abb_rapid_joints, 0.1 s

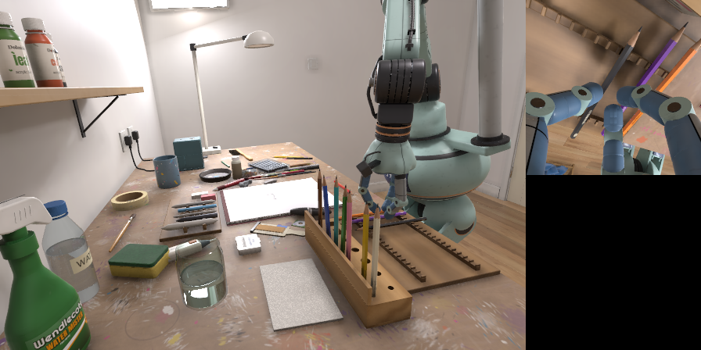R joints -50 37 89 -15 52 149, 335 400 60, -1 -10 -99, 0 -99 10, 13, tips 0 -20 147, 10 6 147, -10 6 147. Torso joints 194. Base. Camera 669 903 328, -16 -94 -30, -98 19 -7
MoveAbsJ [-49.6,37.4,89.0,-14.6,52.4,149.3], vmax, fine, tool0;
g_MoveTo 12.7;
Set_thumb [0.0,-19.5,146.9];
Set_index [10.2,6.2,147.0];
Set_middle [-10.0,5.8,146.9];
Set_torso [193.9];
Set_base [0.0,0.0,0.0];

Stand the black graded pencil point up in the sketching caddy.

MoveAbsJ [-49.4,38.3,89.1,-14.9,51.3,149.4], vmax, fine, tool0;
g_MoveTo 12.9;
Set_index [10.5,6.2,146.3];
Set_middle [-10.5,6.3,146.2];
Set_base [0.1,0.0,0.0];
